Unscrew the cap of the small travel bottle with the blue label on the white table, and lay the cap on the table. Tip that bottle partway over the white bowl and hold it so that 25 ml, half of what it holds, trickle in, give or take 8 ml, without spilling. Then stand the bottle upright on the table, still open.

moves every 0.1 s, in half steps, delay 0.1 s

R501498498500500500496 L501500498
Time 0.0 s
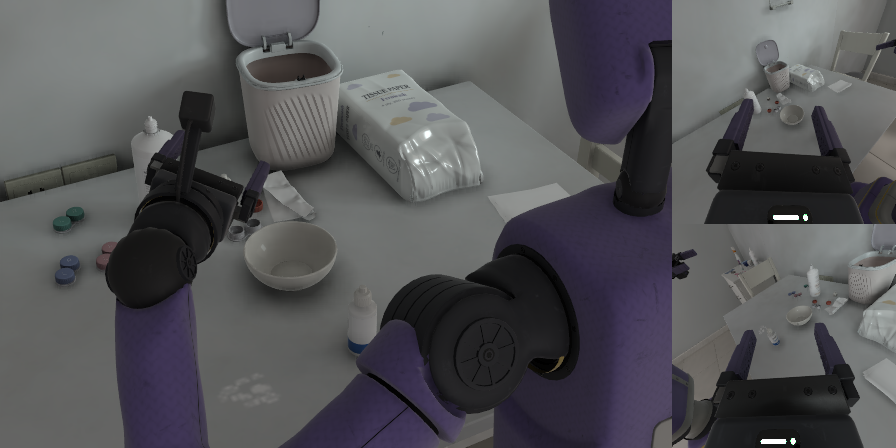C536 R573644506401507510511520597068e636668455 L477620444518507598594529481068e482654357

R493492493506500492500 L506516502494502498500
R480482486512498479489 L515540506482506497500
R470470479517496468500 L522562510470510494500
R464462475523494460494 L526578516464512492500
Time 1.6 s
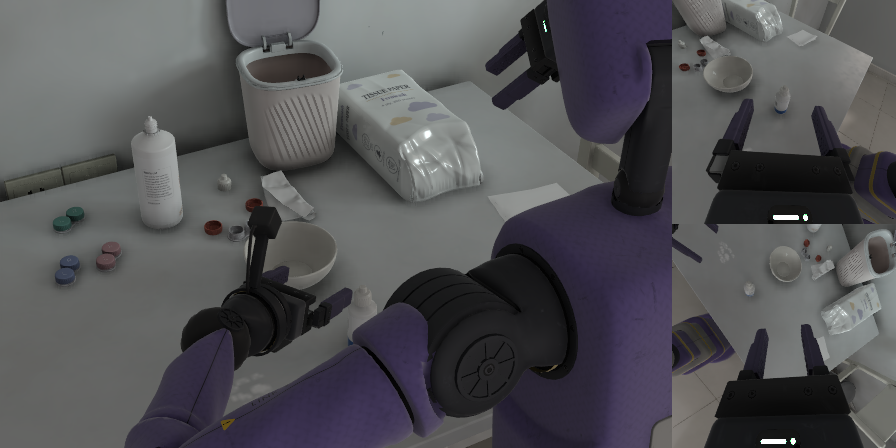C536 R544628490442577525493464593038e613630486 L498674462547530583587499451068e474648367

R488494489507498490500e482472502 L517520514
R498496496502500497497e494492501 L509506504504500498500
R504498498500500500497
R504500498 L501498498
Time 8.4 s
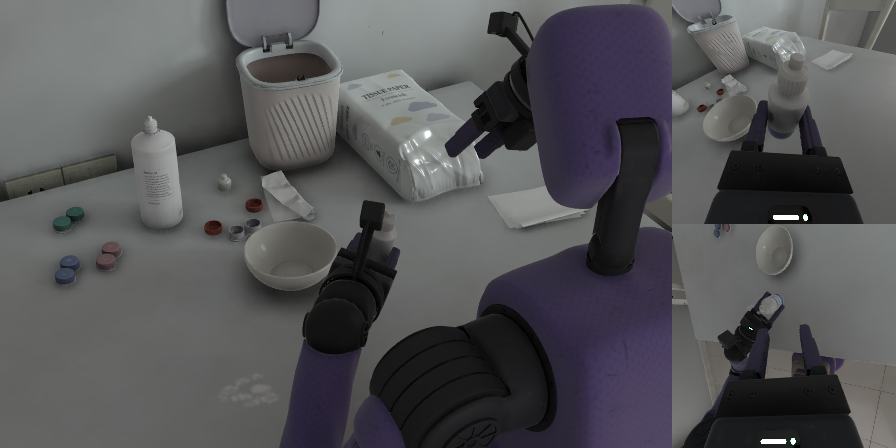C536 R538647488447580527581540542035e606642490 L515680490523514596592529474035e495700395

R486508495451572524500 L511472515516482519500e570524529
R485508497451572524500 L511472512516484519500e567516527
R485510497451572524500 L508476510514484515500e558510521
R483510496454570524500 L506478509512486514500
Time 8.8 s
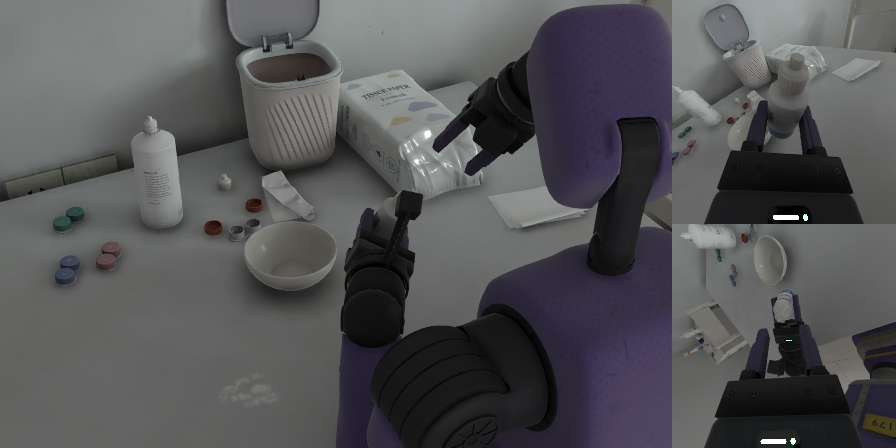C536 R535650488447580527577559477035e603643490 L517674494508504600589545491035e511705401

R485508494458564522500 L506482509511488512500
R486506495462558520500 L505484506510490510500
R488506496467550516500 L505486503509492509500
R491504496478534511500 L503488502505494506500
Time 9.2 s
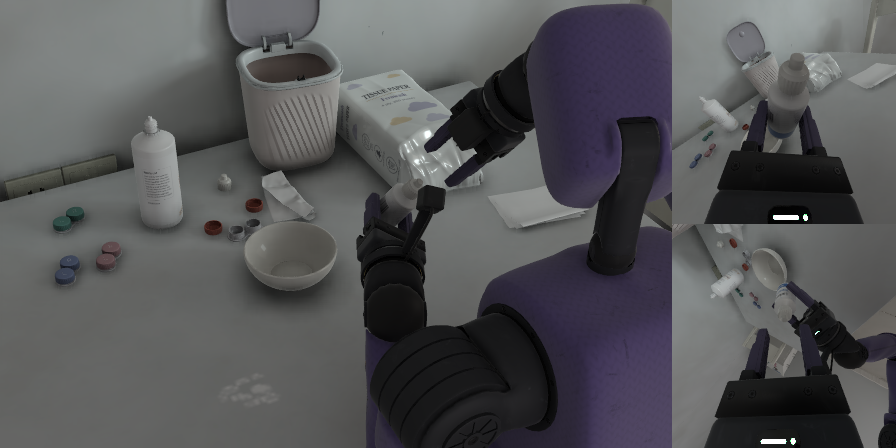C536 R531652488447580527541553425035e598646491 L518670496498496600585553503035e521706404

R497502498489516505500 L503494500
hold
R501498496
hold
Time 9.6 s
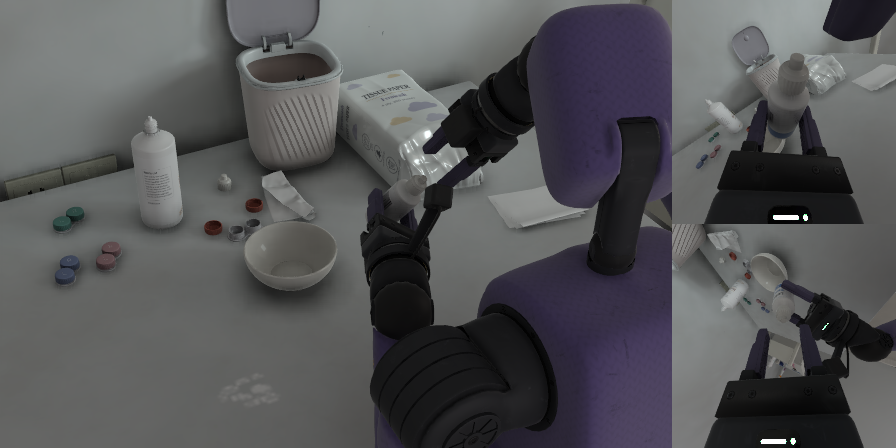C536 R531652488447580527534550420035e598646491 L519670497497495600584554505035e522706404

R500498497
hold
hold
R500498497
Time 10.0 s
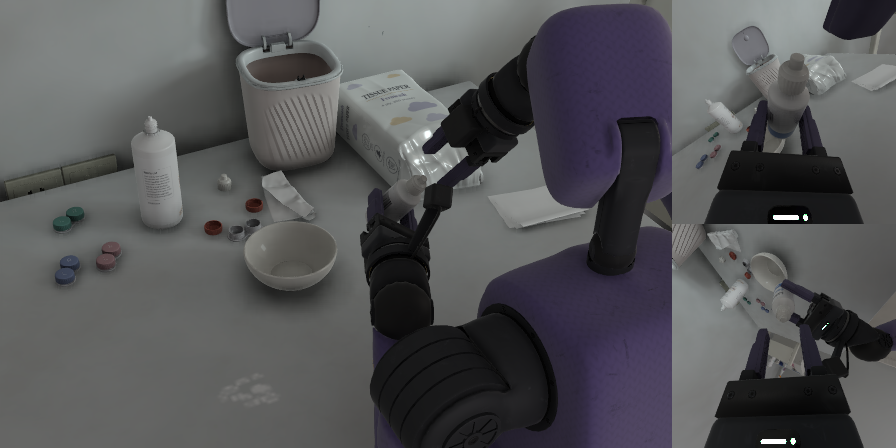C536 R531652487447580527534550420035e598646491 L519670497497495600584554505035e522706404

hold
hold
R490514500506494499497
R481528506508490499500
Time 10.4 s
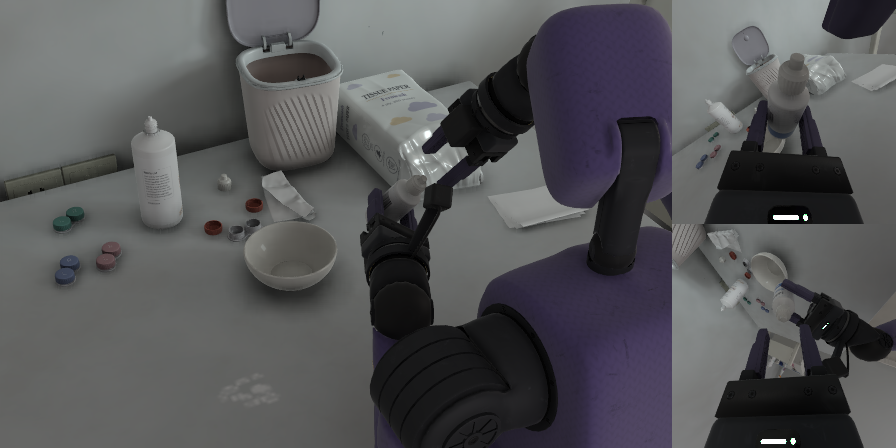C536 R530653488447580528536551422035e597647491 L519670497497495600584554505035e522706404

R480530508506492499500
R483526507504496498496
R485522504503498500500
R489516502
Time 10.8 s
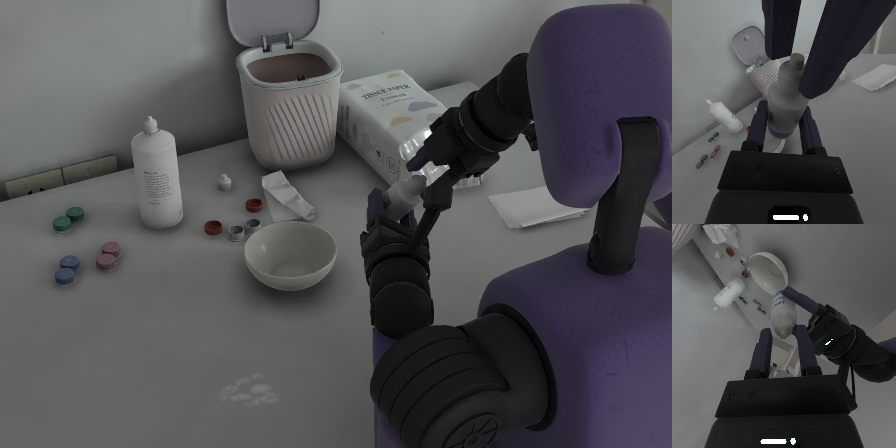C536 R526659490447580528540553425028e596650491 L519670497497495600584554505035e522706404

R494508501
hold
hold
R501498496500500500494
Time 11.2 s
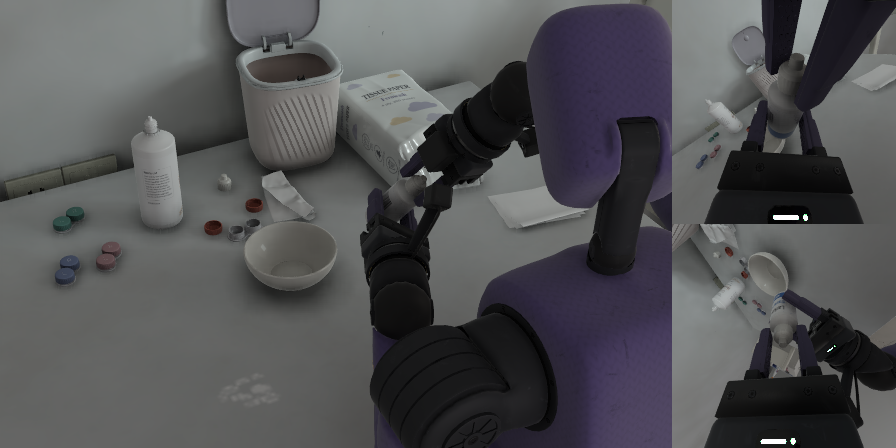C536 R525661491446580528539553425028e596651491 L519670497497495600584554505035e522706404

hold
R500498497500500500494
hold
R500500497500500500494
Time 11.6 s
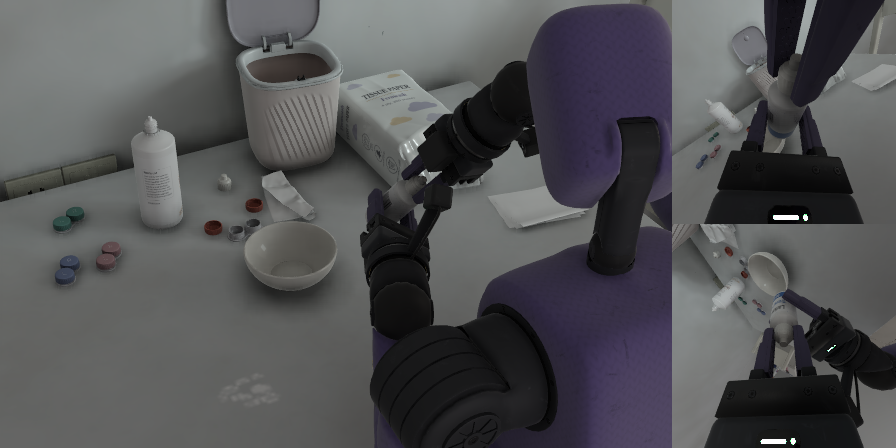C536 R525661490446580528539553425020e596651491 L519670497497495600584554505035e522706404

hold
R500500497504494498500
R501498498525464488500
R501498498549430476500
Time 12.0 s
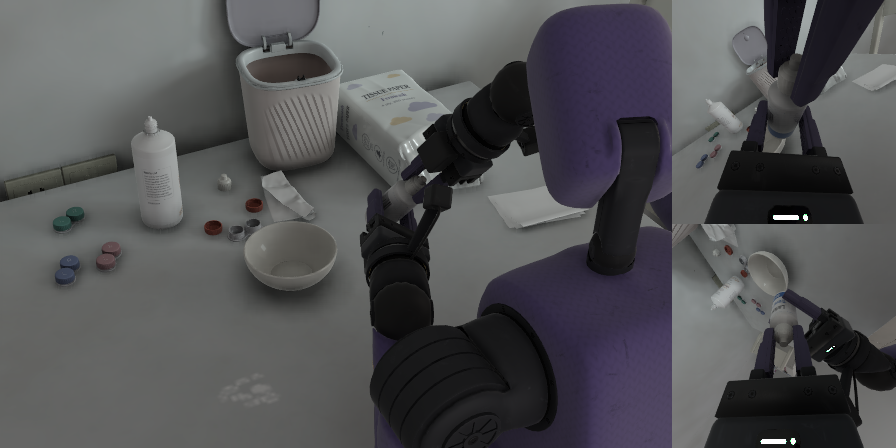C536 R525661491446580528550557434020e596651491 L519670497497495600584554505035e522706404

R501498496558416470500
R501498496559412468500
R500498497559412471500
R500498497558414472500
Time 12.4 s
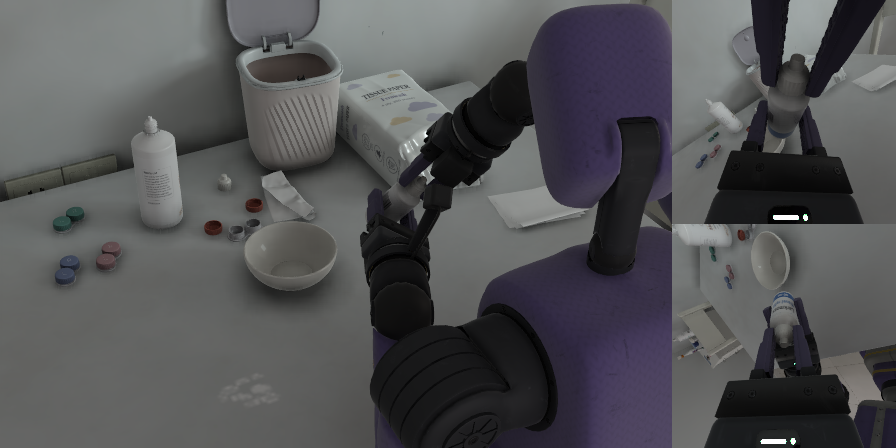C536 R525661490447580528583556497020e597648491 L519670497497495600584554505035e522706404

R500498497558414470500
R500498497558412470500
R500498497559412471500
R500498497559412471500
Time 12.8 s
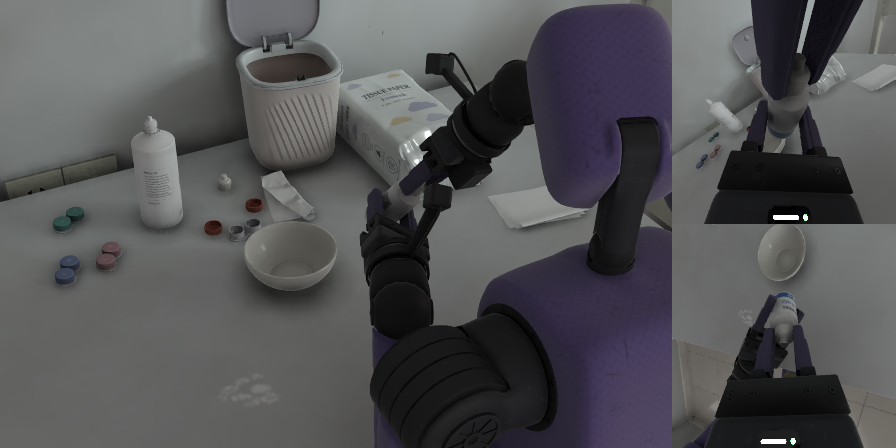C536 R525661490447580528564515576020e599645491 L519670497497495600584554505035e522706404

R500498497557414471500
R500498497557414471500
R500498497558412470500
R500498497558412470500
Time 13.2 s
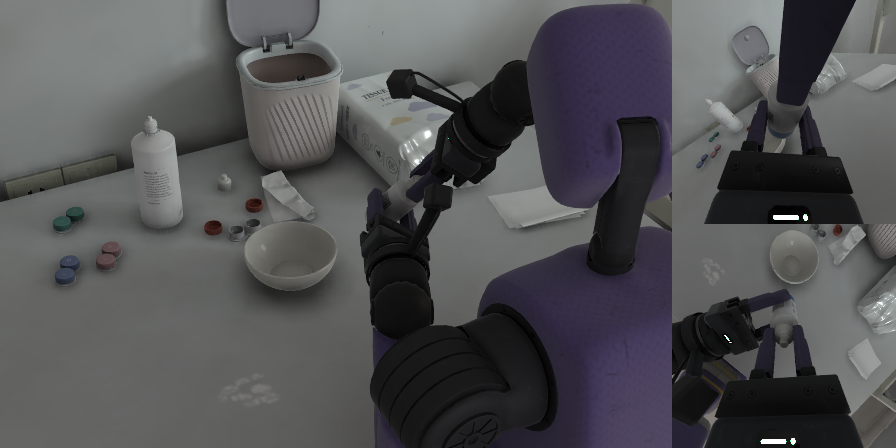C536 R525661490447580529510473596020e600643491 L519670497497495600584554505035e522706404

R500498497557412471500
R501498496553418473500
R501498496533450484500e506492499
R500498497511482495500
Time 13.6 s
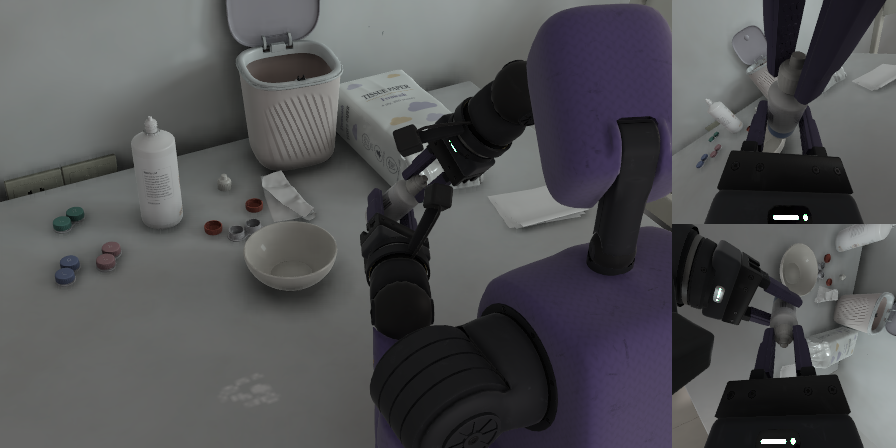C536 R525661490447580529450443565020e601641490 L519670497497496600584554505035e522706405

hold
hold
R498500496500500500510
R498498496500500500508
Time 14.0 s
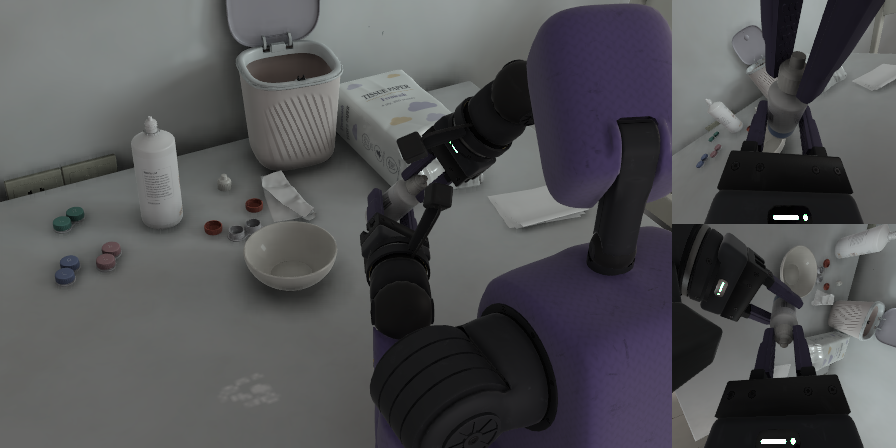C536 R525661491447580528447442562020e601640490 L519670497497496600584554505035e522706405

R500498497
hold
R502500497495506504500
R501500496475536514500
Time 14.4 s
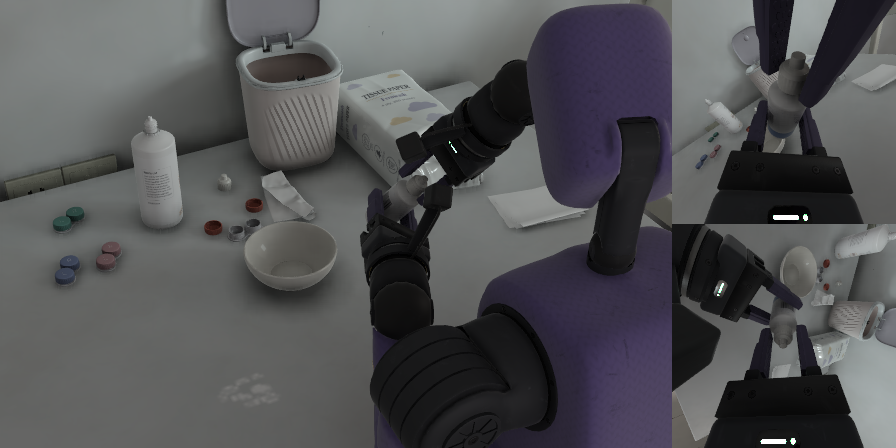C536 R525661490446580528448443564028e601640490 L519670497497495600584554505035e522706404

R500498497454570524500
R500498497443584529500
R500498497442586530500
R500498497442586530500
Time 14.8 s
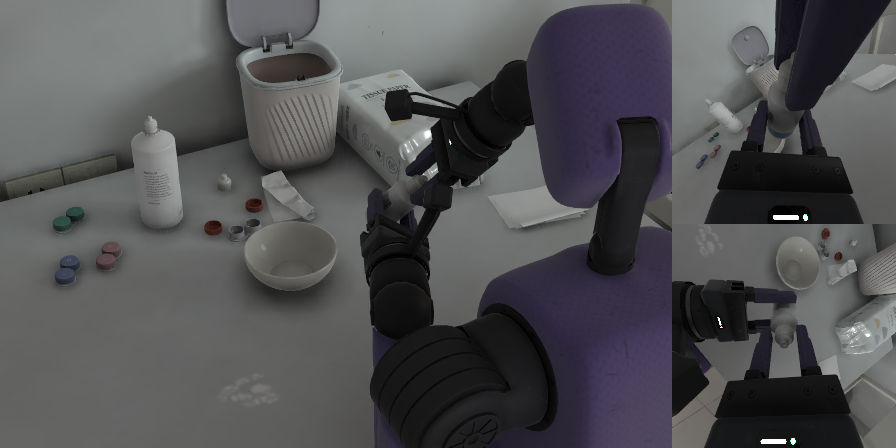C536 R525660490446580528507471595028e600643491 L519670497497495600584554505035e522706404

R500500497442586530500
R500500497442586530500
R500500497442586530500e493508500
R500498497442586530500
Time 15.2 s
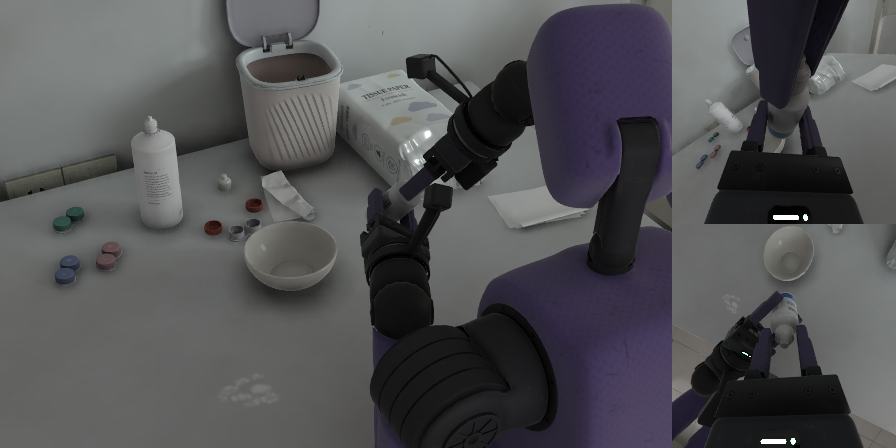C536 R525661490446580528561514578028e599645491 L519670497497495600584554505035e522706404

R502498497442586530500
R502498497441588529500
R500498497441588529500
R500500497443586529500
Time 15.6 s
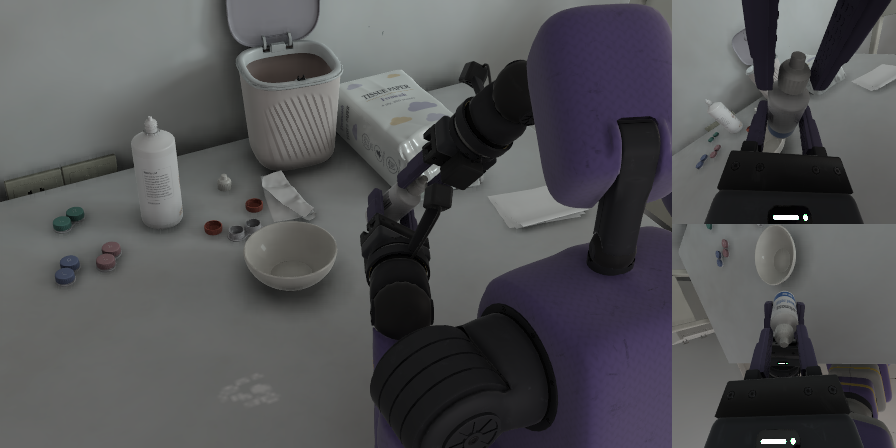C536 R525660490446580528584553510028e598647491 L519670497497495600584554505035e522706404

R500500497443586529500
R500498497442586530500
R500498497446580528500
R500500497466550518500e496504499
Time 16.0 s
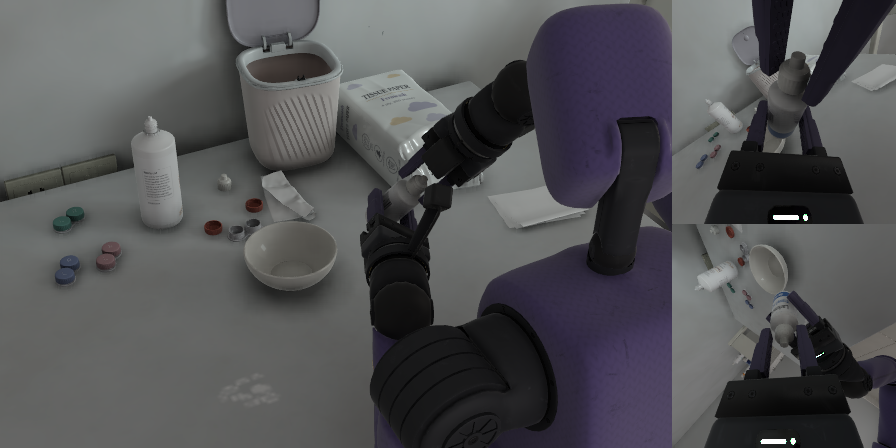C536 R525661490446580528546556431028e596651491 L519670497497495600584554505035e522706404

hold
hold
R501498496500500500494
hold
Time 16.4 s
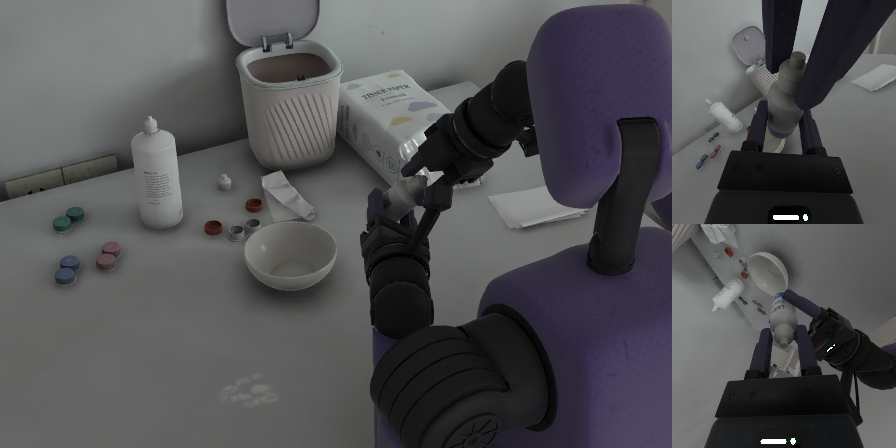C536 R525661490446580528539553425028e596651491 L519670497497495600584554505035e522706404

R500498497
R501498498501498498494
hold
hold
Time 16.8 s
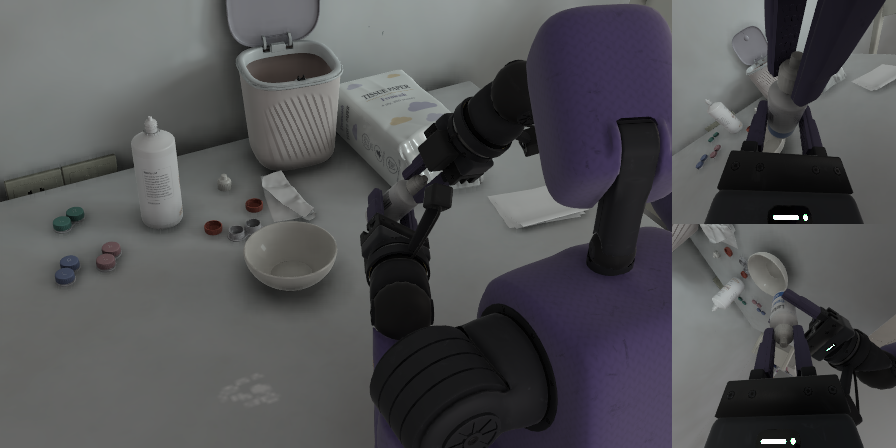C536 R525661490447580528540553425020e596651491 L519670497497495600584554505035e522706405

R500498497506494499500
R500498497525464488494
R501498498546432476500
R501498498557416471500
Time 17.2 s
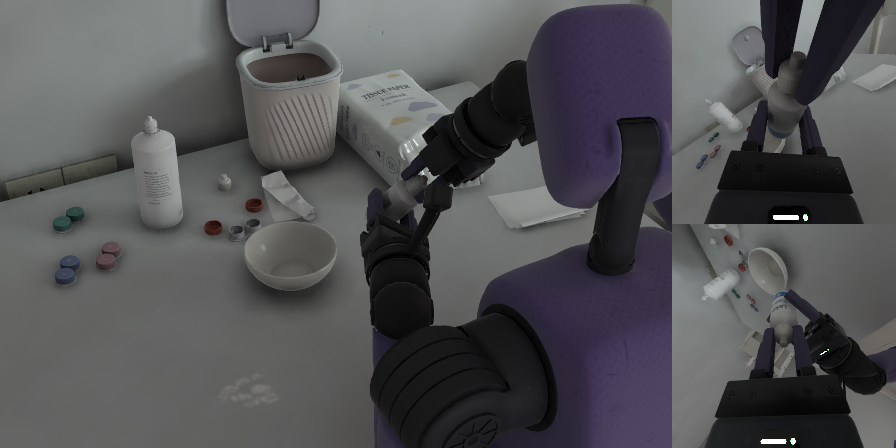C536 R525661490447580528557558442020e596650491 L519670497497495600584554505035e522706405

R500498497559414471500
R500498497559414471500
R501496496559414471500
R500496497559414471500
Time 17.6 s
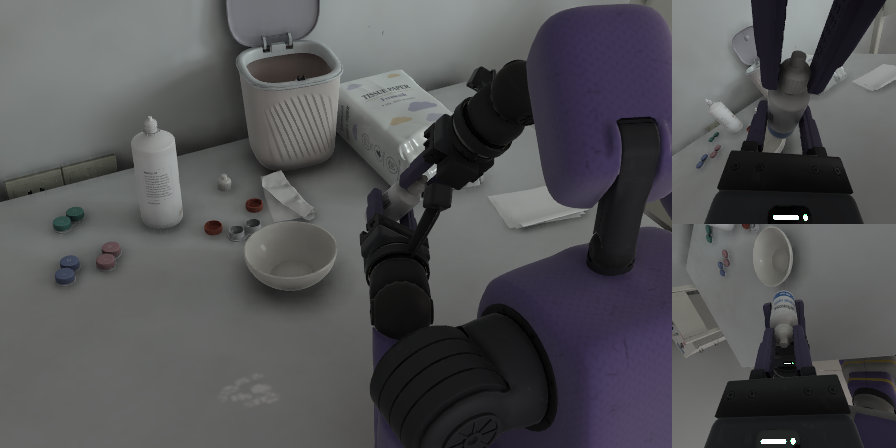C536 R525661490447580528585550517020e598647491 L519670497497495600584554505035e522706405

R500498497559412471500
R500498497557412471500
R500498497557414471500
R500496497558412472500
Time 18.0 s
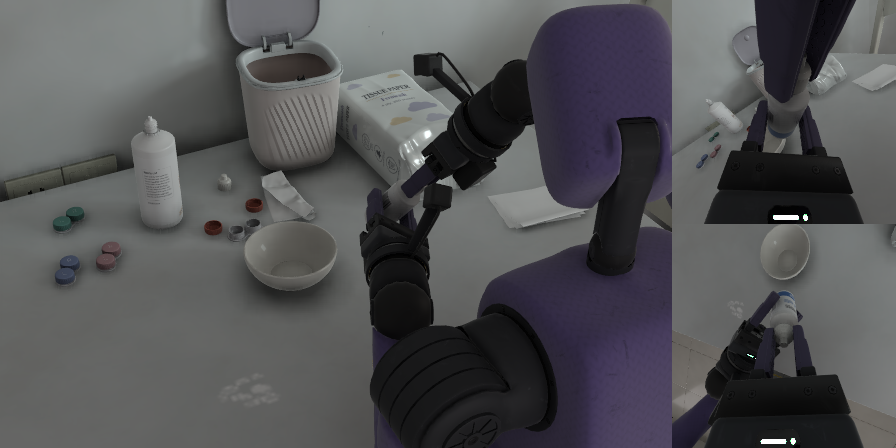C536 R525661490447580528558509581020e599645491 L519670497497495600584554505035e522706405

R500496497558412472500
R500496497557412471500
R500498497558412470500
R498498496558412470500
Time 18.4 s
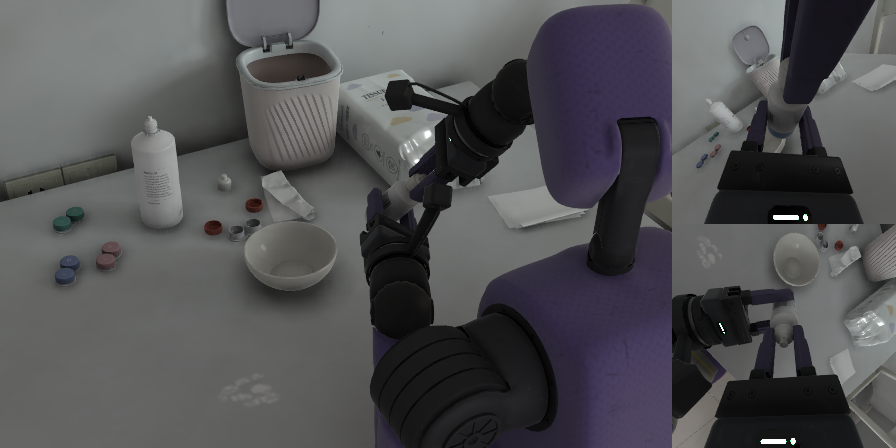C536 R525660490447580528492462592020e600642491 L519670497497496600584554505035e522706405

R499496494553418473500e506490499
R501498496533450484500
R501498496511482495500
hold
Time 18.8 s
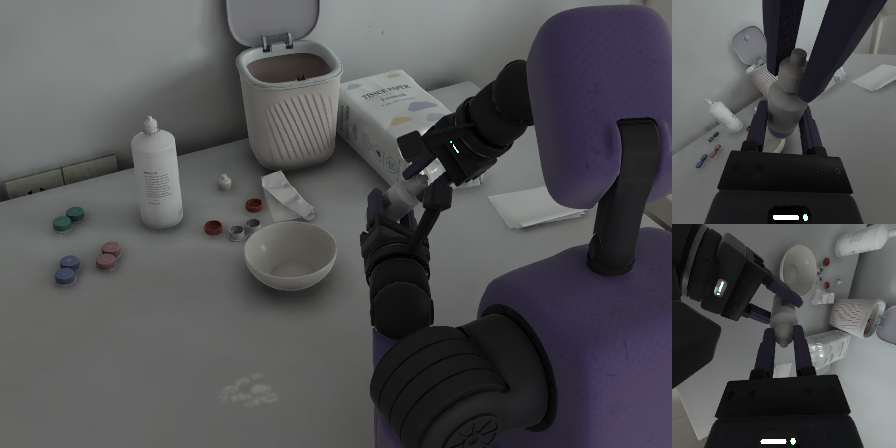C536 R525660490447580529447442562020e602640490 L519670497497495600584554505035e522706405

hold
R498498496499500502510
R498498496499500502508
hold
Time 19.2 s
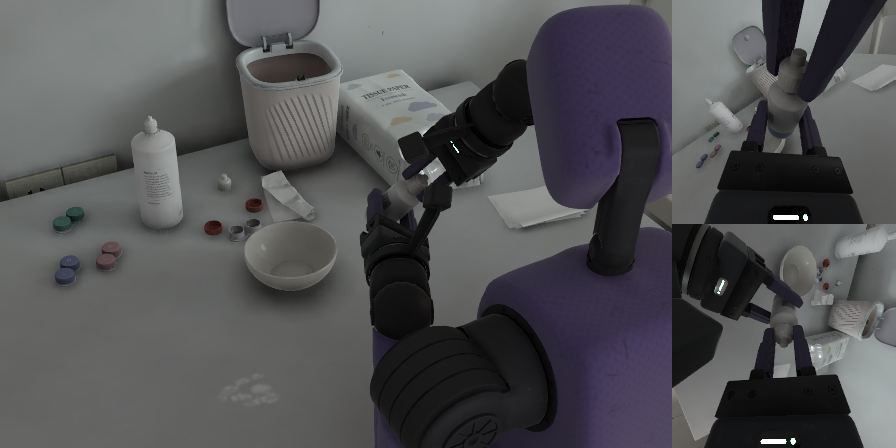C536 R525660490446579529447442562030e601640490 L519670497497495600584554505035e522706405

hold
R502500497494506501500
R502500497475538512500
R500498497454570524500
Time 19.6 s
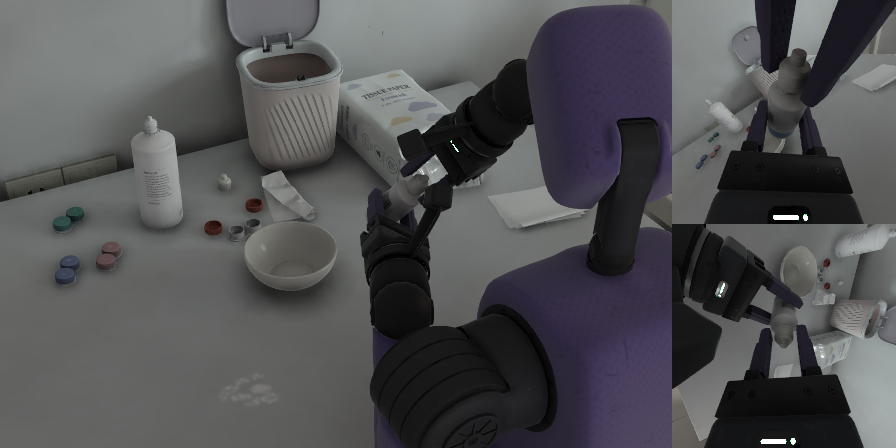C536 R525660490447580528452444567028e601640490 L519670497497495600584554505035e522706405

R500498497445584530500
R500500497442586530500
R500498497442586530500
R500498497442586530500e497506500
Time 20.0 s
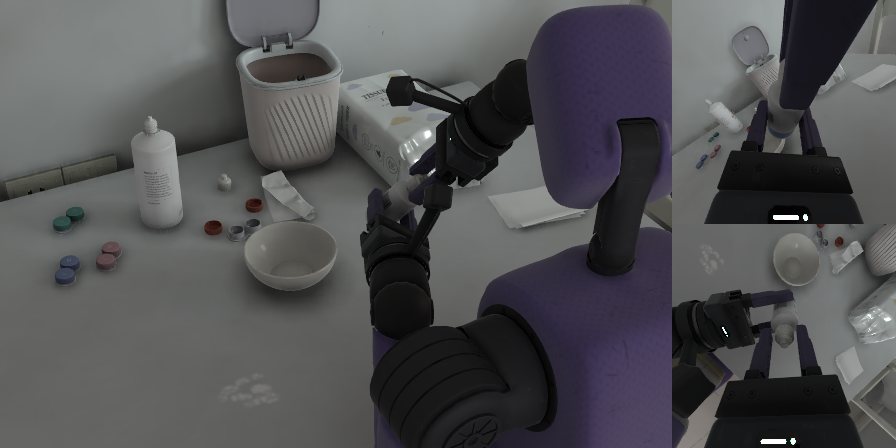C536 R525660490447580528515477596028e600643491 L519670497497495600584554505035e522706405

R500498497442588530500
R500498497442588530500
R500500497442586530500
R501500498442586530500
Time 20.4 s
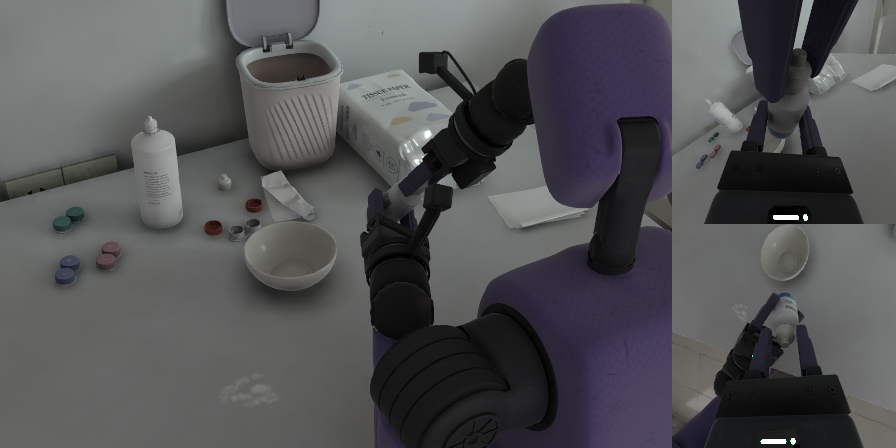C536 R525660490446580528572526564028e599644491 L519670497497495600584554505035e522706404

R501498498442586530500
R501498496442586530500
R500500497442586530500
R500500497442586530500
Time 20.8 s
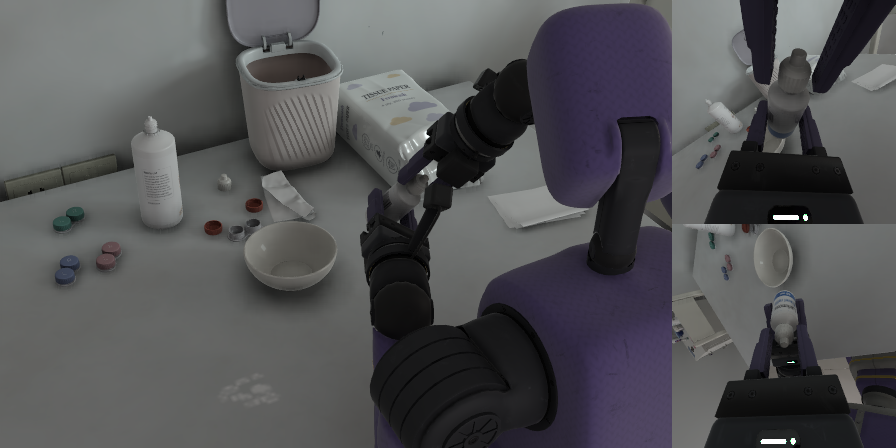C536 R525660490446579528581558491028e598648491 L519670497497495600584554505035e522706404

R500498497441586529500
R500498497444580527500e493508500
R500500497467550516500
R500498497489518505500
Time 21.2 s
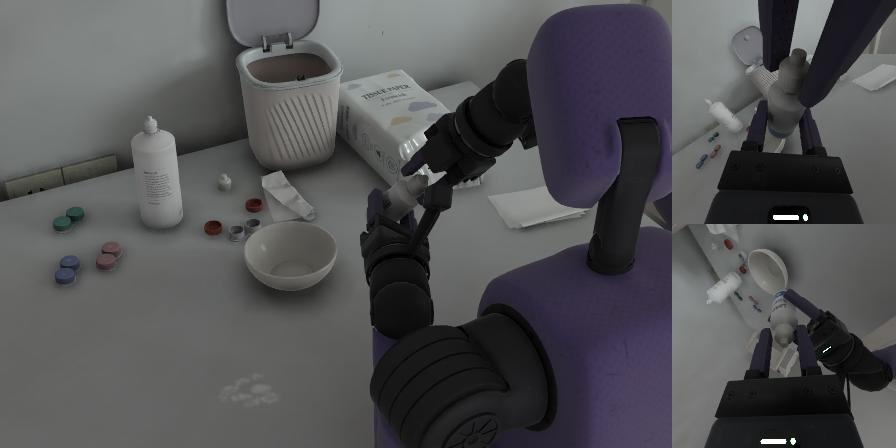C536 R525660490446580528542554427028e597650491 L519670497497495600584554505035e522706404

hold
R501498496500500500494
hold
hold
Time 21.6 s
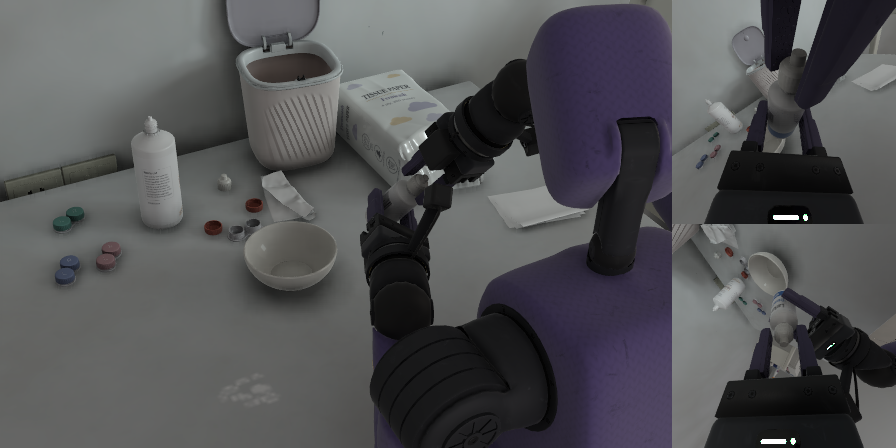C536 R525660490447580528539553424028e596650491 L519670497497495600584554505035e522706404

R501500498500498500494
hold
R501498498501500498494
hold
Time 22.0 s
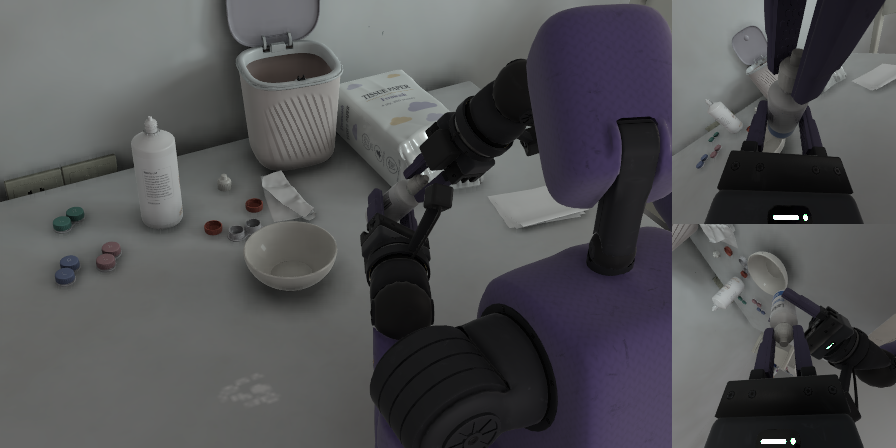C536 R525660490446580528540553425020e597651491 L519670497497496600584554505035e522706405

hold
R500500497506494499500
R500500497525464488500
R501498498546430476500
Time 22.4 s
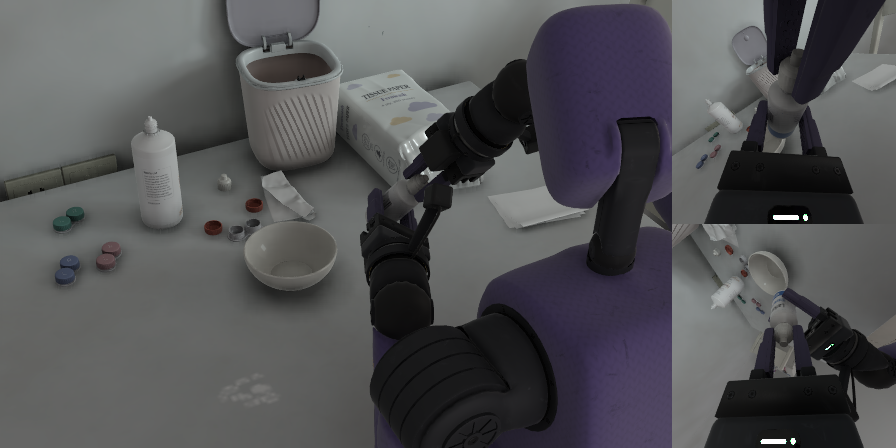C536 R525660490446580528545555430020e596650491 L519670497497495600584554505035e522706405

R501498498557416471500
R501498498559414471500
R500498497559414471500
R500498497559414471500
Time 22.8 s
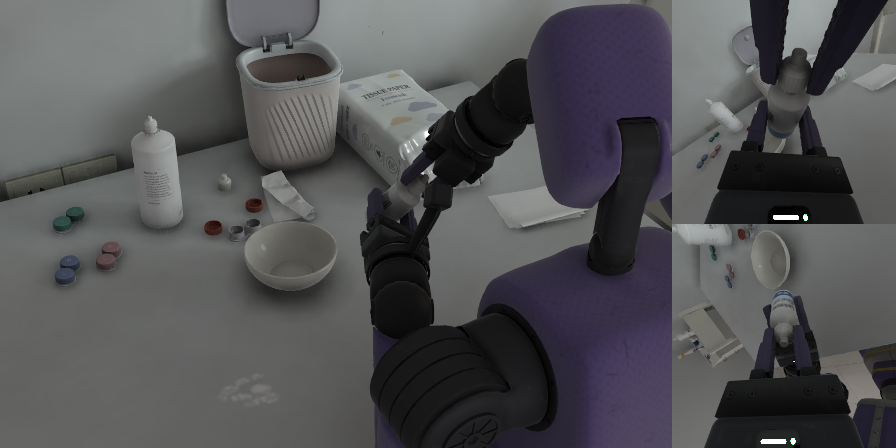C536 R525660490447580528583556497020e598648491 L519670497497496600584554505035e522706405

R500498497559412471500
R500498497558412472500
R500498497558414472500
R500496497557414471500
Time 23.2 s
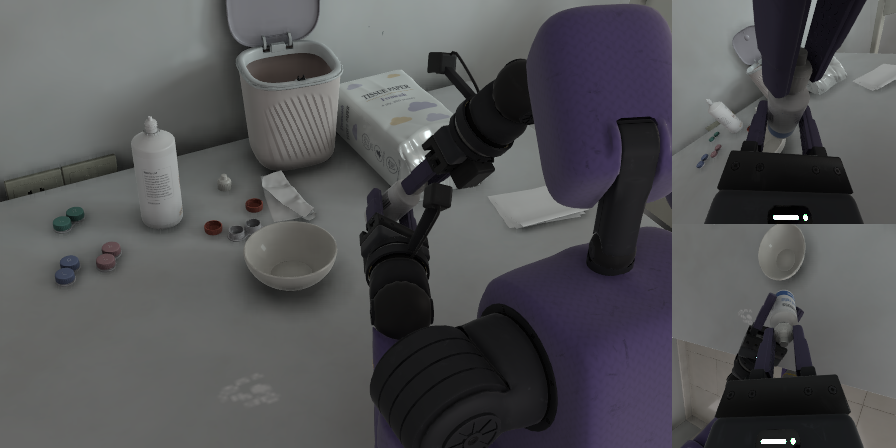C536 R526660490447580528569522569020e599645491 L519670497497496600584554505035e522706405

R500496497558412470500
R500498497558412472500
R498498496558412472500
R498498496558412470500
